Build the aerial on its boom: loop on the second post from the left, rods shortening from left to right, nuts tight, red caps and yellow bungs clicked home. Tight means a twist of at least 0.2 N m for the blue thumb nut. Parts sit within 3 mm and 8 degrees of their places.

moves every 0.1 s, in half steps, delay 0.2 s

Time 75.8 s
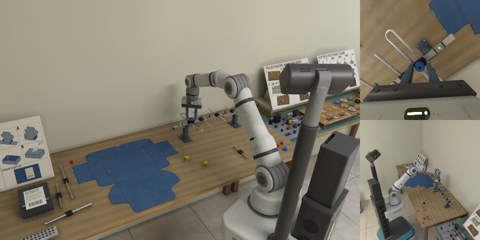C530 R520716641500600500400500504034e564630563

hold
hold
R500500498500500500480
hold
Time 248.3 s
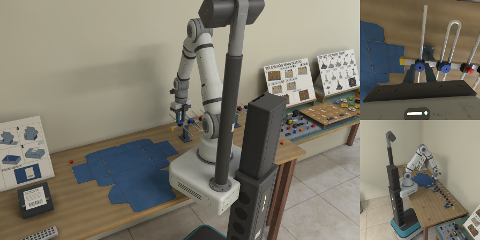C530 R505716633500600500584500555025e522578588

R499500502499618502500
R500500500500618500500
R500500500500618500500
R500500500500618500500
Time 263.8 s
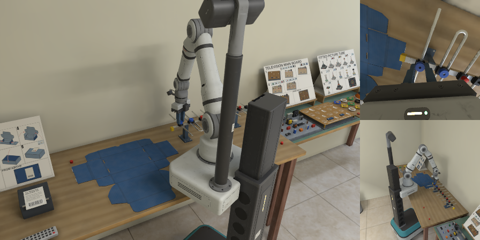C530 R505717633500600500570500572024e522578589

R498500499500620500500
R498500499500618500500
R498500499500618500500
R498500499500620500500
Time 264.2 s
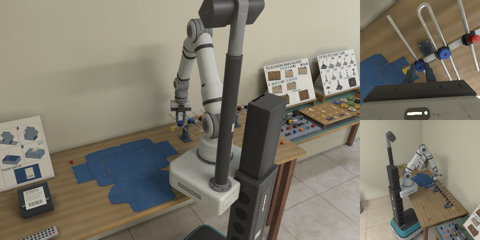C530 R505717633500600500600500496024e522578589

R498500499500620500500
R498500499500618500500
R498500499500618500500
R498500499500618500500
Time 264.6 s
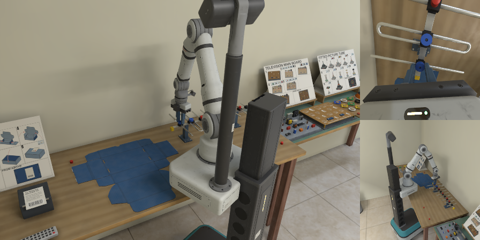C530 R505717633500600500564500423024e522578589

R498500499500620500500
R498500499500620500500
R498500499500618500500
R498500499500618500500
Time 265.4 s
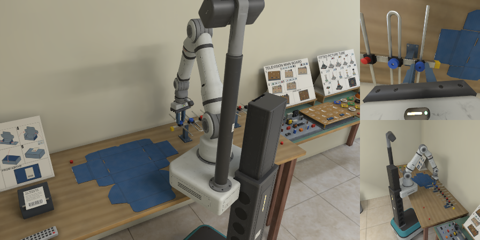C530 R505717633500600500420500440024e522578589

hold
R498500499500500500510
hold
hold
hold
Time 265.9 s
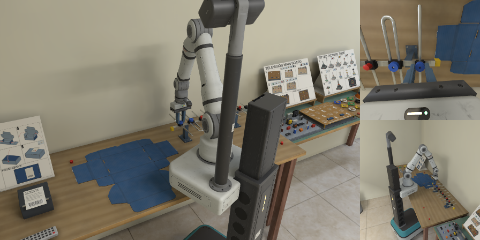C530 R505717633500600500417500445026e522578589

R500500500500476500500
R500500500502432501500
R500500500502396501500
R500498500500384500500
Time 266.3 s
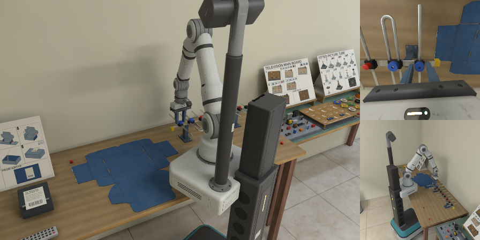C530 R504717633500600500420500440034e522578589

R500500500500382500500
R500500500500382500500
R500500500500382500500
R500498500500382500500
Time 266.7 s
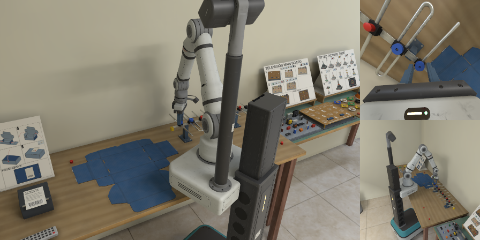C530 R504717633500600500484500401034e522578589

R500500500500382500500
R500500500500382500500
R500500500500382500500
R500500500500382500500
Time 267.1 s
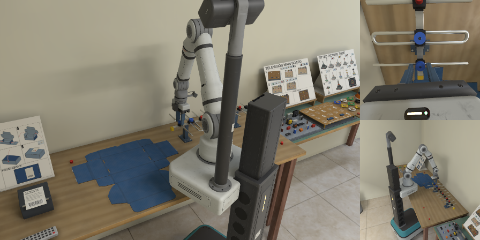C530 R504717633500600500563500422034e522578589

R500500500500382500500
R500500500500382500500
R500500500500382500500
R500500500500382500500
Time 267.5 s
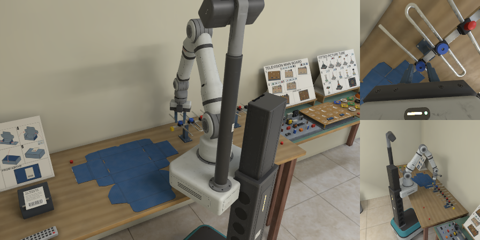C530 R504717633500600500600500494034e522578589

R500498500500382500500
R500498500500382500500
R501500498500382500500
R503500499500382500500
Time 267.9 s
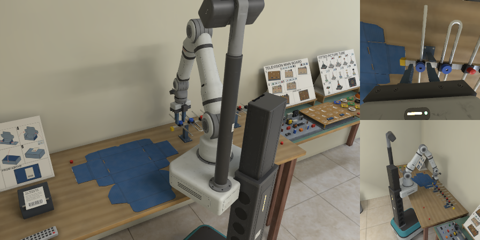C530 R504717633500600500571500570034e522578589

R502500501500384500500
R500500500500384500500
R500500500500382500500
R500500500502382501500
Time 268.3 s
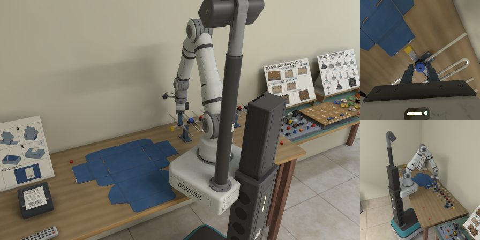C530 R504717633500600500496500600034e522578589

R500498500502382501500
R500498500500382500500
R500500500500382500500
R500500500500382500500
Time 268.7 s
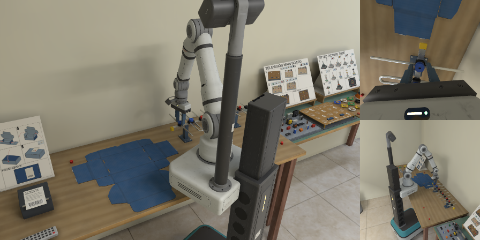C530 R504717633500600500423500564034e522578589

R501500498500408500500
R500500500500452500500
R500500500500486500500
hold
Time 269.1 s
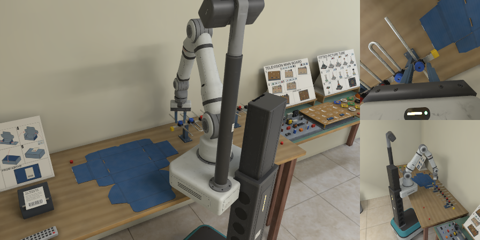C530 R504717633500600500400500492034e522578589

R500500500500500500480
R500500500
hold
hold
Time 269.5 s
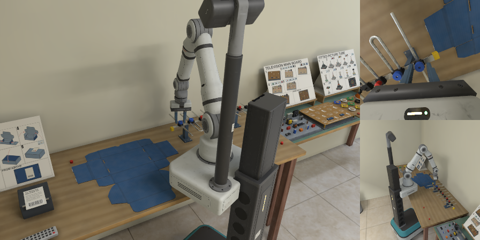C530 R504717633500600500401500485034e522578589

hold
hold
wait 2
R498500499500546500500
R498500499500592500500
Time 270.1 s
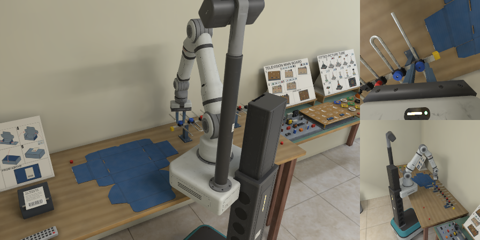C530 R505717633500600500401500485024e522578589

R498500499500616500500
R498500499500618500500
R498500499500618500500
R498500499500618500500
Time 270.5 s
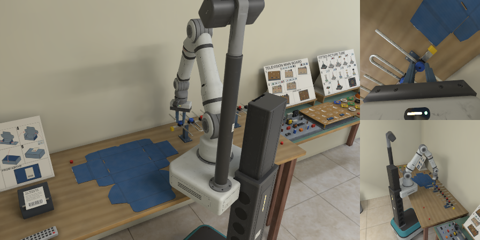C530 R505717633500600500406500535024e522578589

R498500499500618500500
R498498499500618500500
R498498499500618500500
R498500499500618500500
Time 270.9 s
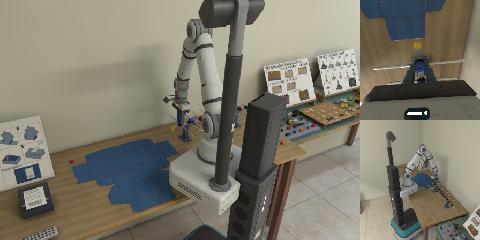C530 R505717633500600500462500592024e522578589

R498498499500618500500
R498498499500618500500
R498498499499618502500
R498498499499618502500
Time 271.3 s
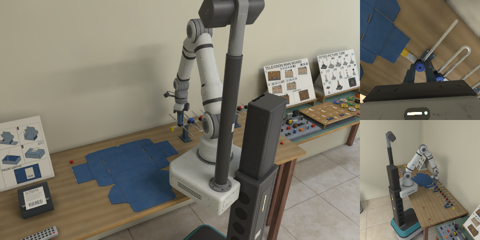C530 R505717633500600500542500591024e522578589

R498498499500618500500
R498498499500616500500
R498498499500616500500
R498498499499618502500
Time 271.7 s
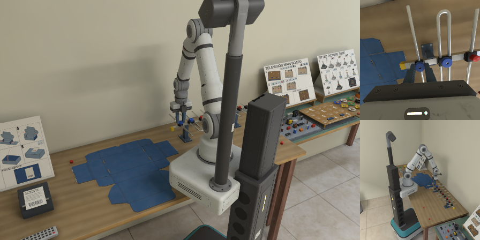C530 R505717633500600500595500530024e522578589

R498498499500618500500
R498498499500616500500
R498498499500616500500
R498498499500616500500
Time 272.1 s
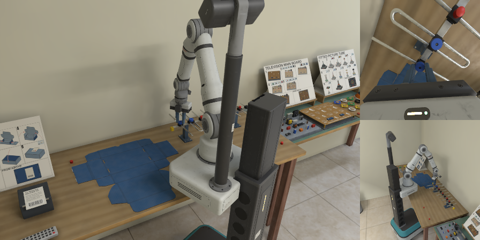C530 R505717633500600500587500451024e522578589

R498498499500618500500
R498498499500618500500
R500498500500620500500
R500500500500612500500
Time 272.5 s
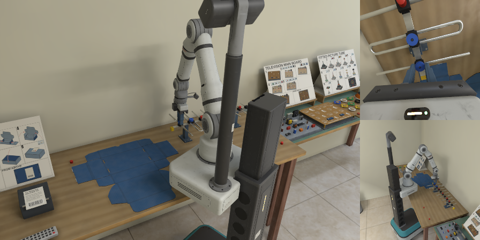C530 R504717633501600500524500403025e521578589

R501500498500574500500
R501500498
hold
hold
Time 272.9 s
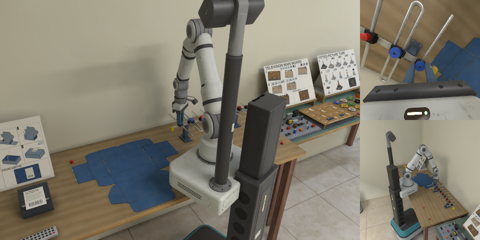C530 R504717633500600500455500411025e521578589

R501500498500502500513
hold
hold
hold
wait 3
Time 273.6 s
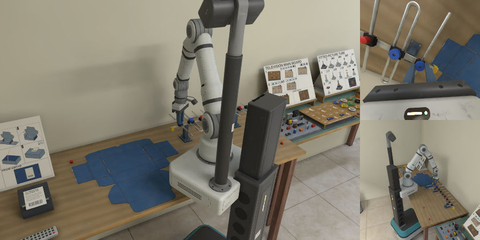C530 R504717633500600500453500412025e522578589

hold
hold
hold
R503478499
R509456500500498500496
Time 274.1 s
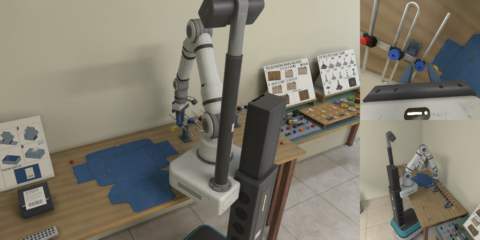C530 R504717633500600500453500412038e522578589

R537442497500490500500
R567446498500484500500
R594466498500478500500
R605488497500474500500
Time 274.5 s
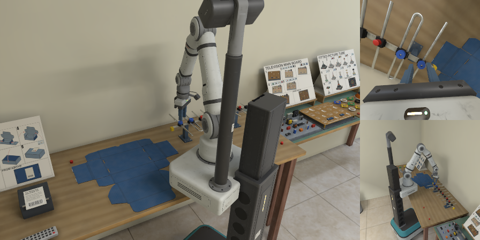C530 R509708633500600500457500410034e525574583

R613502495500470500500
R614504496500470500500
R617506495499470497500
R614506496499472497500
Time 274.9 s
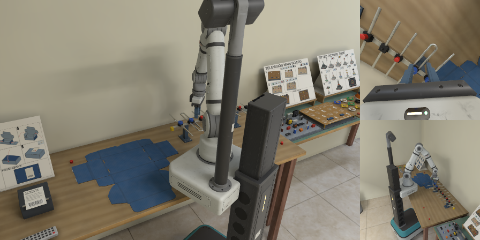C530 R531706632499600500474500403034e536571579

R614506498501472498500
R616504497501470498500
R616506497501470498500
R615510499501472498500
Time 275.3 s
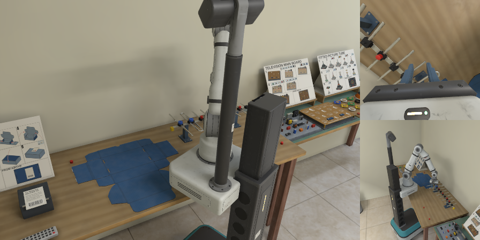C530 R554707631499600500494500400034e546571579

R614514498499472497500
R614518496499470497500
R614522498501470498500
R614526498500472500500
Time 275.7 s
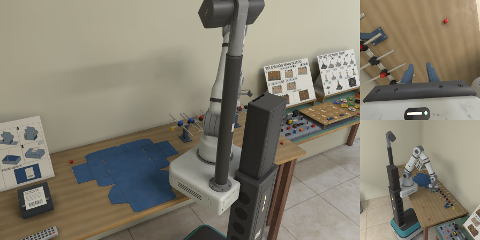C530 R578709630500600500514500401034e557573581

R614528498498472499500
R614528498499472497500
R612530497501472498500
R612530497501472498500
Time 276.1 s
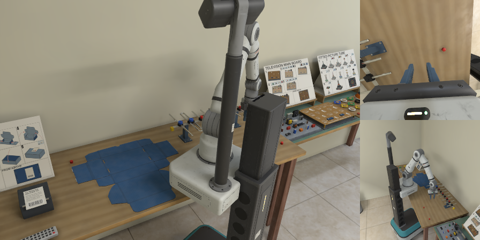C530 R601714630499600500534500406034e571578584

R614530498501472498500
R614528498501472498500
R612528497501472498500
R611530499501472498500
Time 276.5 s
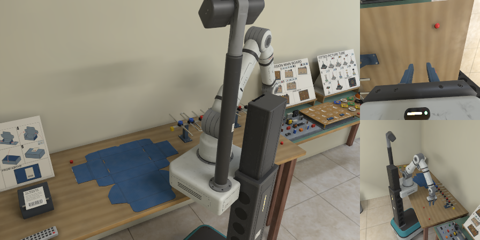C530 R624720629499600500552501414034e585586587

R603538497499474497500
R592546497499478497500
R561552498500484500500
R533550500500492500500
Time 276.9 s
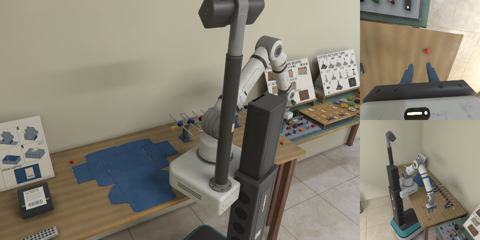C530 R646727628500600500567500426034e598596588

R511538501
R502522501
R500512500501500498500
hold
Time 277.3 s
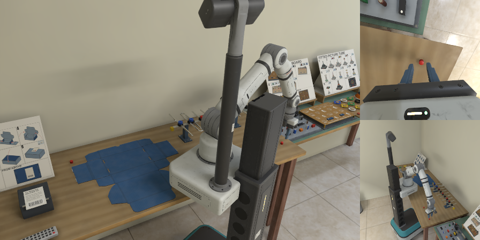C530 R652736628499600500571500430034e606605590

hold
hold
R498518495
R498534490
R498544490
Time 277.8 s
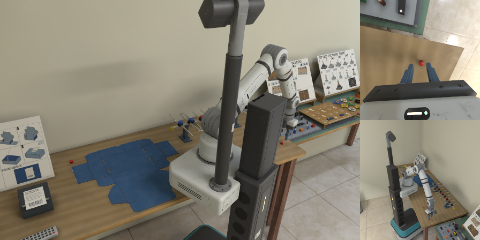C530 R652737628500600500571500430034e606606591

R500538496
R500522500
R500508500
hold
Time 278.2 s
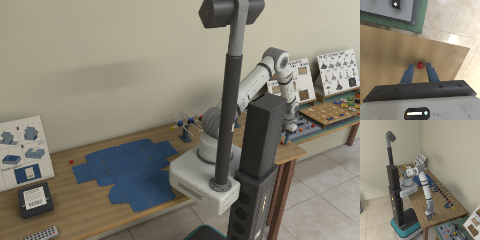C530 R652744626500600500571500430034e609610592

R500500500500500500473
hold
hold
hold
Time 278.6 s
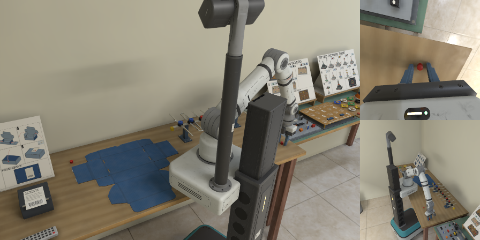C530 R652745626500600500571500430034e609611592

hold
hold
hold
hold
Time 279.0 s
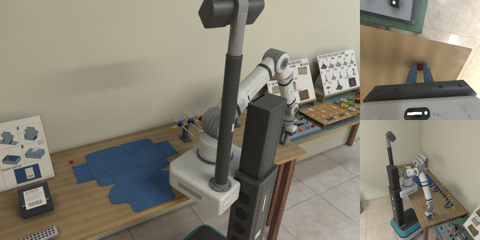C530 R652745626500600500571500430015e609611592

R497478501
R493454501500498500500
R477430507500494500500
R455422512500490500500
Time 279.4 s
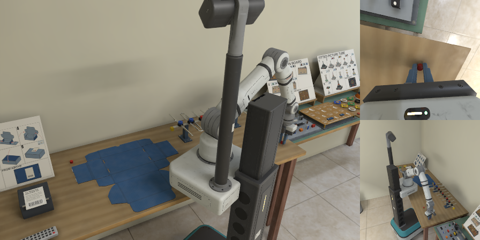C530 R652743627500600500571500430015e609610592

R430428522500486500500
R410442526499482502500
R401454527499478502500
R400456528499478502500
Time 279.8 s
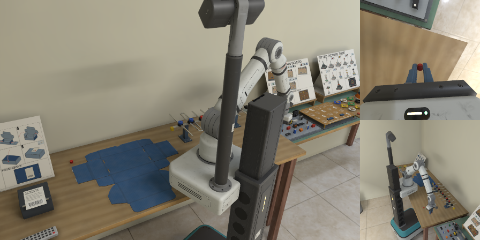C530 R641728630501600500576500436015e600598590

R399456528500478500500
R398456529500478500500
R400456528499478502500
R400456528499478502500
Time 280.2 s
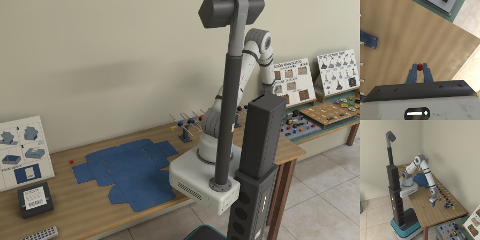C530 R621719635501600500586499448015e586589590

R400460530499478502500
R397466531501478503500
R395472530501478503500
R393478529500478500500
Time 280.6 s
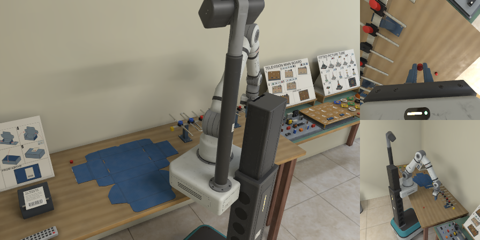C530 R600710642501600500593499462015e572581589

R393486531500478500500
R393492531499476502500
R393494531499476502500
R393494531502476501500
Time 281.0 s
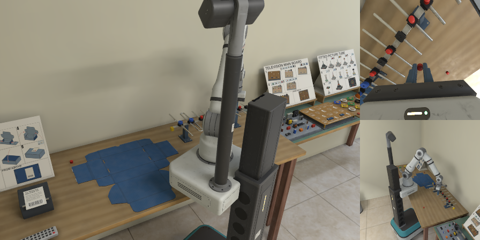C530 R578706648501600500597499478015e560578589

R394496532502478501500
R402502529499478502500
R425518522499484502500
R454534514501490503500
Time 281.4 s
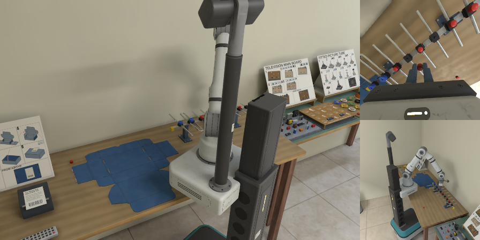C530 R556705655501600500600499494015e549578592

R480534506502496501500
R495524502
R500512500
R500506500
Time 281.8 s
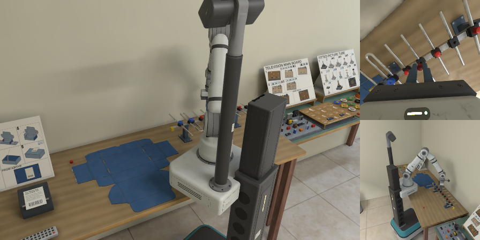C530 R547711657500600500600500501015e545581597

R500504500
hold
hold
hold
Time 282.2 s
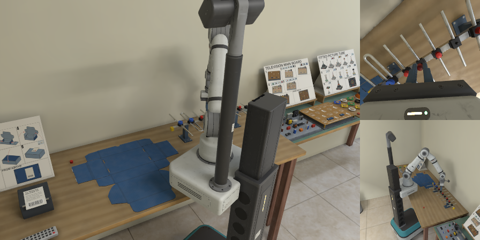C530 R547713657500600500600500501015e544582598

R505506498
R507510494
R507512494
R502508496
R500508500
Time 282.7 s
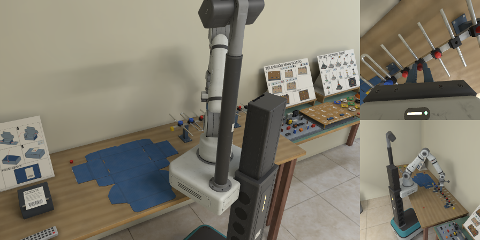C530 R548714657500600500600500501015e545582599

R499510502
R500514500
R500518500
R500516500
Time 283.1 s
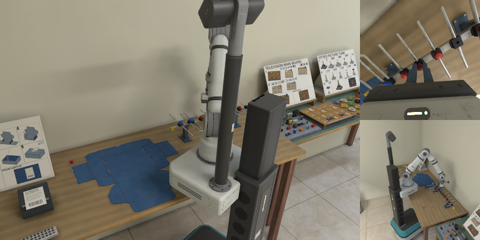C530 R548716657500600500600500501015e545583600

R500516500
hold
hold
R500510500
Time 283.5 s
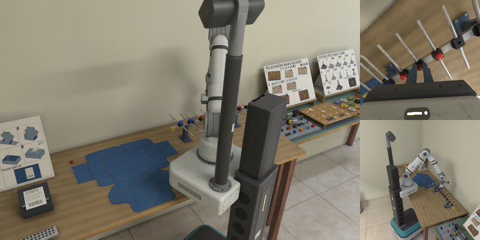C530 R548717656500600501600500501015e545584601

R500504500
R500500500
R500494500
hold
hold
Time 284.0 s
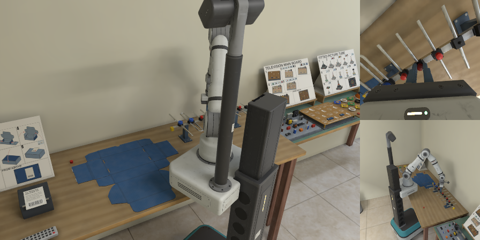C530 R548717656500600500600500501015e545584601

R500494500500500500513
hold
hold
hold
hold
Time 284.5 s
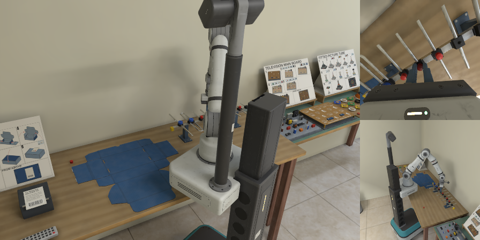C530 R548717657500600500600500500016e545584600

hold
hold
hold
R503478499
R510454494500500500506
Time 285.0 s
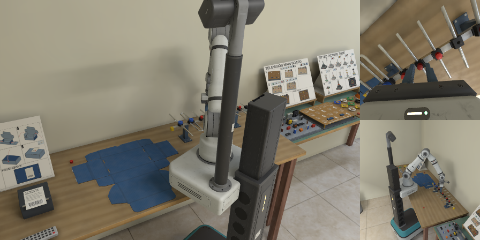C530 R548716656500600500600500501028e545584600

R532444473
R556452451500498500500
R576474436500496500500
R587494428
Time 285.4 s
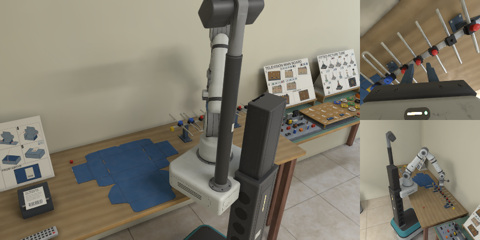C530 R551709654500600500600500501034e546579594

R590508425498496499500
R590514425498496499500
R589522424500496500500
R588530426500496500500
